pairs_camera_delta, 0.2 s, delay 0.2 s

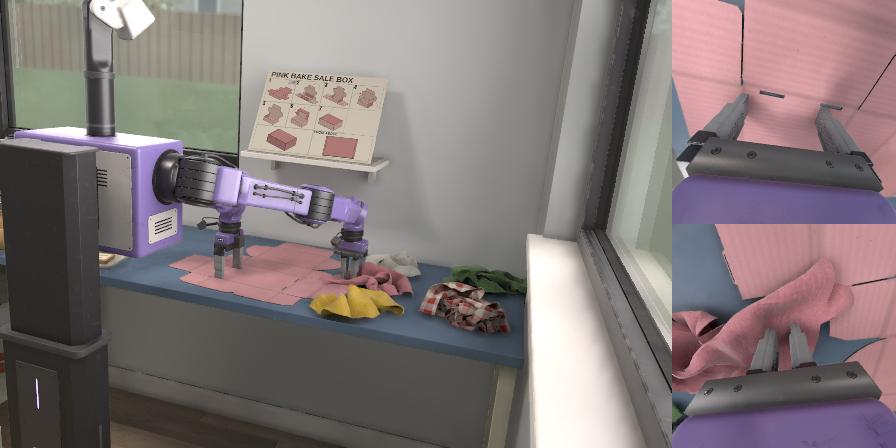R 40 164 1809, -7 97 25, -92 -16 36, 20. L -332 140 1801, -7 96 25, 35 -21 91, 94. Base. Camera 629, 7 -96 -25

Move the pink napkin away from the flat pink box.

R: position x=+0 y=+0 z=+0 | L: position x=-19 y=+2 z=+4 rotation rx=+0.5 ry=-0.7 rz=+0.0 grip=+1 | base forward=+0 left=+0 turn_left=+0.0
